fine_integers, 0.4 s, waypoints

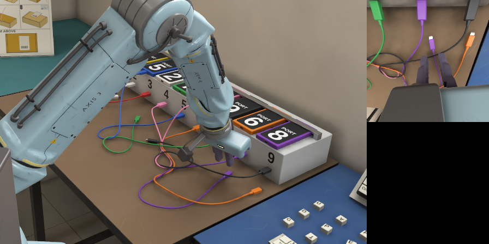R 419 -417 60, 27 -22 -94, -63 -78 0, 20. Base. Camera -579 -297 679, 88 -3 -47, 0 -100 6
41909,-41740,5999,28126,-9929,5090,1994,0,0,0

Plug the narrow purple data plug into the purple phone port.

43008,-42812,1851,28441,-9264,5135,1995,1,-5,-3
